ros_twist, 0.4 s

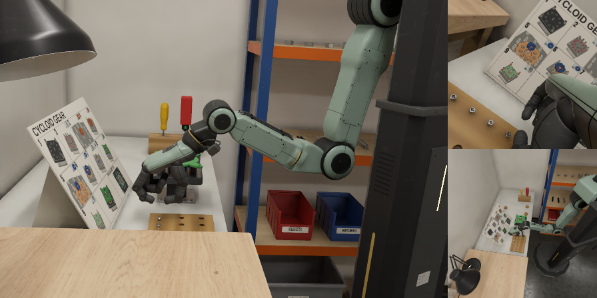R 222 514 58, 3 5 -100, 45 89 6, 10, tips 22 34 128, 24 76 130, 8 52 89, -13 48 79. Base. Camera -734 949 487, 81 -52 -26, -52 -85 7

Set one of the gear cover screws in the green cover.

twist: {linear: {x: 0.000, y: 0.001, z: -0.030}, angular: {x: 0.02, y: 0.00, z: 0.02}}
gripper: {position: 0.010}
thumb: {thumb_x: 0.001, thumb_y: 0.002, thumb_z: -0.001}
index: {index_x: 0.000, index_y: 0.004, index_z: 0.000}
middle: {middle_x: 0.000, middle_y: 0.000, middle_z: -0.001}
ring: {ring_x: 0.000, ring_y: 0.000, ring_z: 0.000}
cmd_vel: {linear: {x: 0.000, y: 0.000}, angular: {z: 0.000}}
